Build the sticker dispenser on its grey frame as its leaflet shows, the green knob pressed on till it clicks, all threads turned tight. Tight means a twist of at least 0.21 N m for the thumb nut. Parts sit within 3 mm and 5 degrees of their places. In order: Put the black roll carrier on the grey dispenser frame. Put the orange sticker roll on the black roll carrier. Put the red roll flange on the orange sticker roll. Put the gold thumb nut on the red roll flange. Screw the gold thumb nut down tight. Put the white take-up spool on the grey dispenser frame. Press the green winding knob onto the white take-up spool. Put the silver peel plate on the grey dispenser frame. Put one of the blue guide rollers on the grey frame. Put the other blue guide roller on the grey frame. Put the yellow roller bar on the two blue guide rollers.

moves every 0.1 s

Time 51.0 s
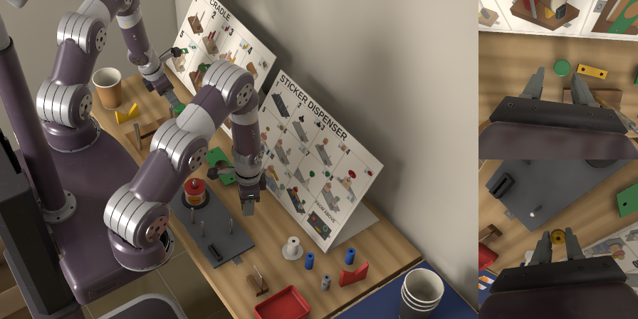C550 R500859512500600500482500598029e489734497 L443862617531594515543500410052e418741588

R483492508500482500500
R483492508501482500500
R483492508501482501500
R483491508500482501500
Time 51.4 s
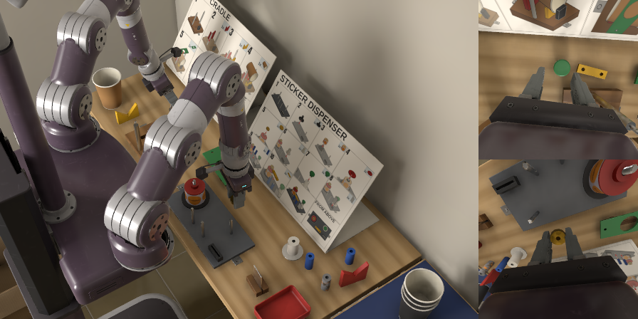C550 R493856516500600500456500590029e482731500 L443862617531594515543500410052e418741588

R483492508500482500500
R483492508500483500500
R483492508500483501500
R483492508500482501500
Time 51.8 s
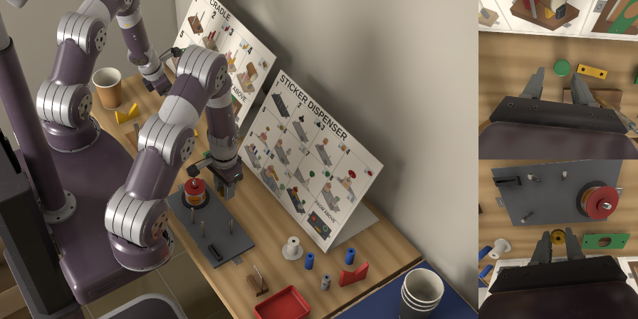C550 R485852520500600500433500574029e476728502 L443862617531594515543500410052e418741588

R482491509500482500500
R481491509500482500500
R481491509501482501500
R480492510501482501500
